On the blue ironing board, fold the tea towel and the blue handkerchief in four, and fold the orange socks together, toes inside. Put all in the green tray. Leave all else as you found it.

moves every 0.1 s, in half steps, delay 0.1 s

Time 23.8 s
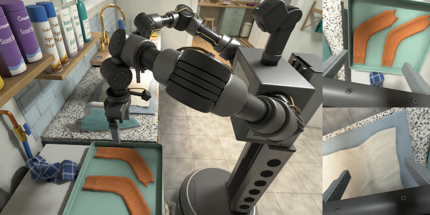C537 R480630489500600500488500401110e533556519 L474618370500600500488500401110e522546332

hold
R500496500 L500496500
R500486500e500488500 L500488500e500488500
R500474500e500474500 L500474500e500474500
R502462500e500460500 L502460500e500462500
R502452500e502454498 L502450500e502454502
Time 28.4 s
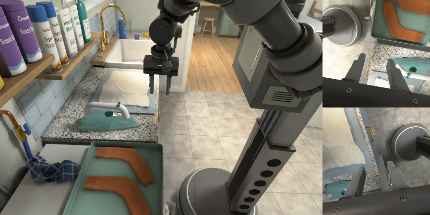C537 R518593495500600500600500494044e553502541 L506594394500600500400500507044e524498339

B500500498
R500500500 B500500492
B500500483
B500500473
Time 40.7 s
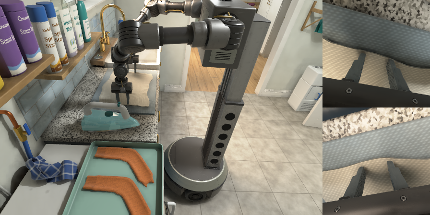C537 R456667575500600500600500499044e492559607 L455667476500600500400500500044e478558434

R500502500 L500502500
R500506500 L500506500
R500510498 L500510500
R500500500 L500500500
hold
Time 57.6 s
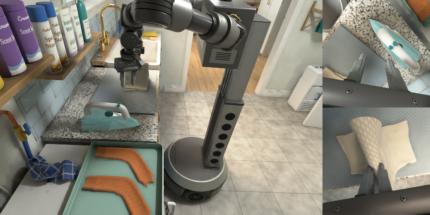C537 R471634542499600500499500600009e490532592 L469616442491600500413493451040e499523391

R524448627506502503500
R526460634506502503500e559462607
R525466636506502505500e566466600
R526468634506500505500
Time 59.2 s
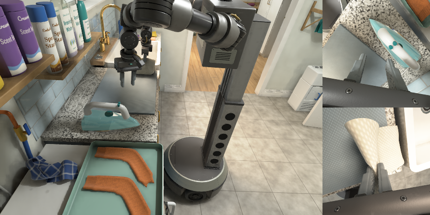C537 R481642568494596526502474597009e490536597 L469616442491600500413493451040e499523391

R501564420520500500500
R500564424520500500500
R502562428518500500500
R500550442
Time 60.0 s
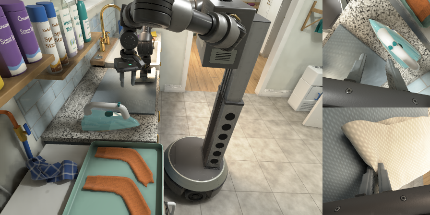C537 R481663543494590543502457590009e487558556 L469616442491600500413493451040e499523391

hold
hold
R500496498500500500516 L497502475500490502500
R501492494 L491502451502480504500
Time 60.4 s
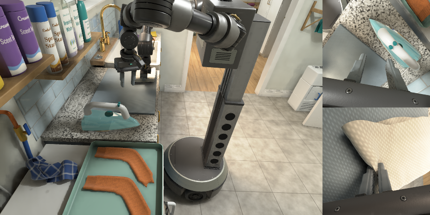C537 R481663543494590544502456590009e487558556 L469616442491600500413493451040e499523391

R502480486498500500500 L485502414503468508500
R500466478498502502500 L480504387505460511500e563520420
R498444482489512505500e498444514 L478506369507454511500e574526415
R495430487479524510500e495418542 L477506365509452511500e577532422
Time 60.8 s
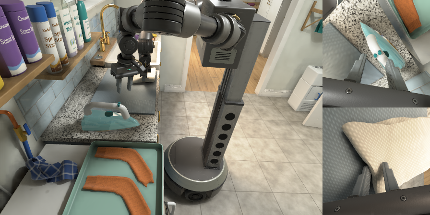C537 R481659541494590542502458591025e487555555 L466616427487599500425490434040e507527379

R494434501466542512500e494422588 L476504367509450511500e578536428
R493446509456554513500 L474506370509450511500e571536441
R492458515451560509500e503480659 L465514376509448511500
R490462515449562507509e512500664 L453526380507448511500e531544473
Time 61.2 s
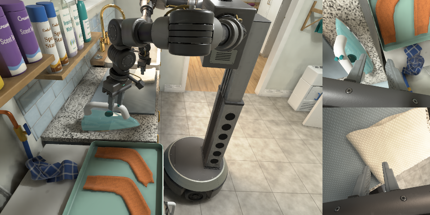C537 R480646539495597524529478593025e486541570 L461618399479598501453491412040e523534365

R488466515450564501500e525510656 L435546394507448507500
R489466513450564495500 L421562409508448505500
R489466511451562491500 L411572428506450505500
R491468513451560487500 L408578442504452504500
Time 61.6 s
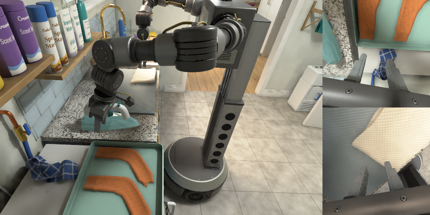C537 R478639542497600491567509574034e491542602 L450626377475597499488495401040e523541363

R493466513450558480500 L407578452504454504500
R493466513450558474500 L414572456504458504500
R491464513451556471500 L433558467504468504500
R491466511453552467506 L452540479502478504500
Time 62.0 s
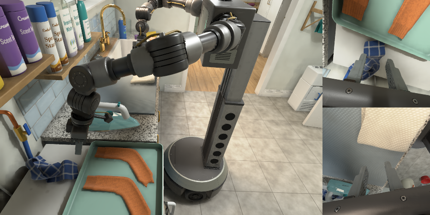C537 R476632544498591459592517535034e502549626 L432641366475597494520499402040e507551374

R495472510459542469500 L475520491500488504500
R497478506468530476500e536522540 L490506501
R500488504481516486500e520512522
R500494500
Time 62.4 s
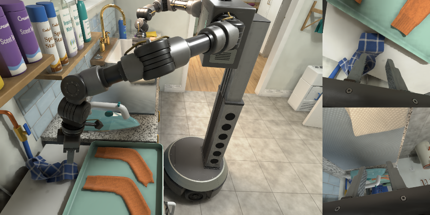C537 R475626546500577436600502502040e512556639 L426647362474596491530500405040e501557381

hold
hold
hold
hold
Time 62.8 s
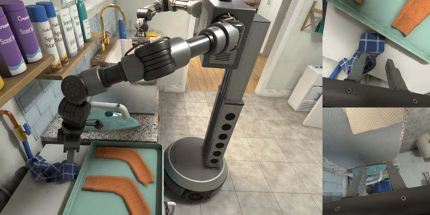C537 R475625546500574433600500499040e513557640 L426647363473596491530500405040e501557380

hold
hold
hold
L490528501
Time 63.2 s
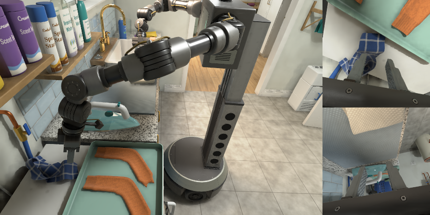C537 R475626547500574433600500499040e513557640 L426647363473596491530500405040e501557380

L482556500
L474584501502500498500
L472596499e453602597
L478592502e467612599
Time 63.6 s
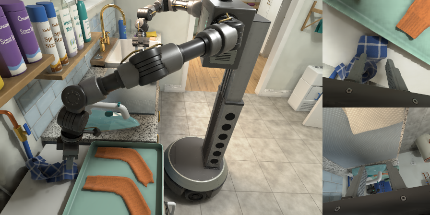C537 R475625546500575433600500499040e513557640 L422659363474596492530501405040e496566388

L486572500
L494550499
L500534502
L500518500500500502497
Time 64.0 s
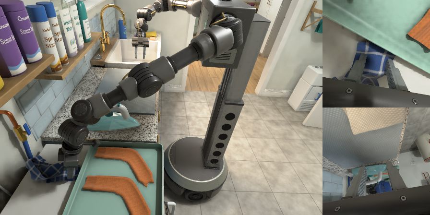C537 R475626547500574433600500499040e513557640 L420672363474596492530500405040e492587404

R500500500
hold
hold
hold
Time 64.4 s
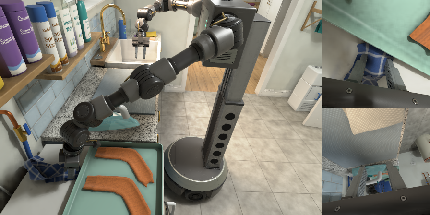C537 R475626547500574433600500499040e513557640 L420673363474596492530501405036e493589404

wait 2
L500506500498500500490
L500506500498500500490
L502506500500500500490
L502506498500500498490
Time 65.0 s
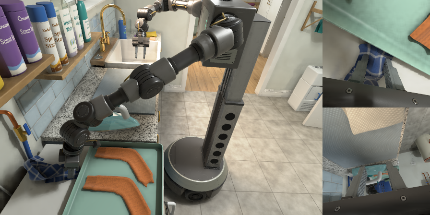C537 R475626547500574433600500499040e513557640 L419673363473596492530501405027e493588404

L502506496500500498490
L502506498498500498490
L502506498498500500491
L502506498498500500491
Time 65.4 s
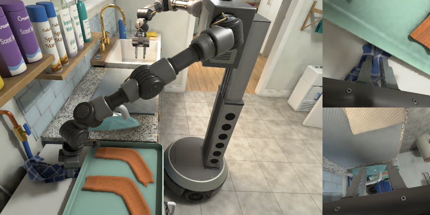C537 R475626547500574433600500499040e513557640 L419673363474596493530501405017e493589404

L502506498500500500491
hold
hold
hold
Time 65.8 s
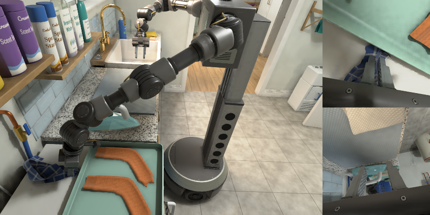C537 R475626547500574433600500499040e513557640 L419673363473596493529501404008e493589404

hold
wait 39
L502480500498502500500
L504452502498504498500e481438488
L505422513498510496495e493398451
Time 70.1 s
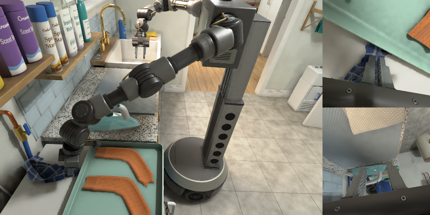C537 R475626546500574433600500499040e513557640 L419671363472596492529500404007e493587404

L506400517496514496500e510384423
L508380521494518497500
L516370520494522497500
L524364521492530497500
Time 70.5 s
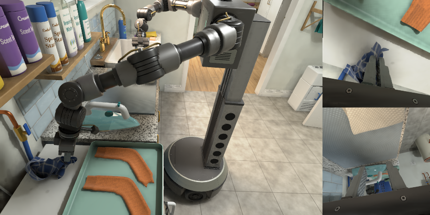C537 R475626546500574433600500500040e513557640 L420651366473596492519497402004e494567391

L536366522490538495500
L550368526489544495500
L559374527487550495500e562410448
L566376525487554495500e565414455
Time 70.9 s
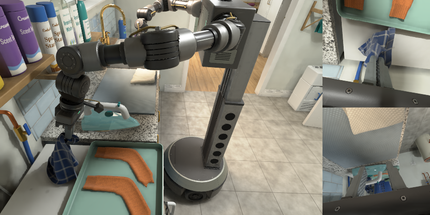C537 R475626547500574433600500500040e513557640 L428625371473596492493490401003e504547377

L570378524487554495500e558426464
L570380526485554494500e559428472
L571382530485558492500e556424482
L573384534483564492500e555420490
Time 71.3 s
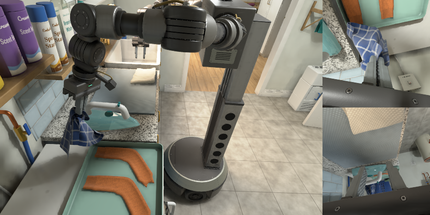C537 R475626546500574433600500500040e513557640 L441601376473596492456480412003e517532369

L578396543483572490500e555420496
L579412549483578490500e552428500
L579428555485582490500e552440500
L576444557487582493500e549462493
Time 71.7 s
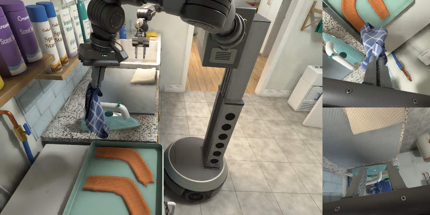C537 R475626547500574433600500500040e513556640 L456581385475596494419475447003e528517367

L572458558489582495500e543480489
L568468560488584497500e537484490
L568476562487584493500e526478501
L566482563483582488500e515468514
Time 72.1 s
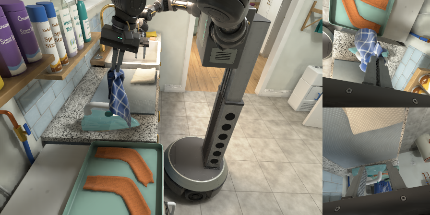C537 R475625546500574433600500500040e513556640 L470573396475597499403475501003e537511366

L565484565482582482500e501458526
L563486565482584478500e492454533
L557488565486584478500e488456535
L550492562490584481500e486462533
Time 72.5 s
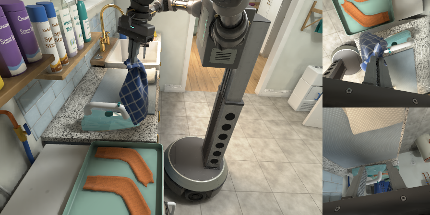C537 R475626547500574433600500500040e513557640 L482570409487599498418490556003e538503370

L542494561494584485500e487468531
L531498552497572490500
L517498530499542494500
hold
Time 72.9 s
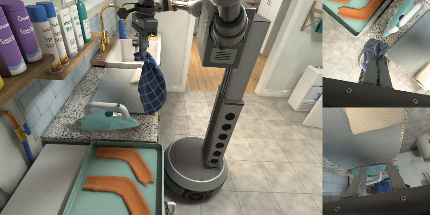C537 R475626547500574433600500499040e513557640 L489569420495600498456499590003e535497376

L502500500
hold
L500500500500502500500
hold
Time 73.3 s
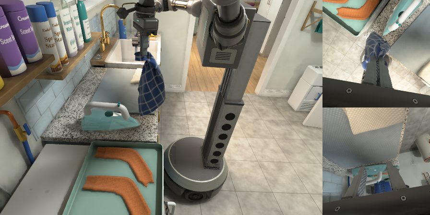C537 R475626546500575433600500499040e513557640 L490569421496600499458499591003e535496377

hold
hold
L508502523500534500500
L511504545500566498500
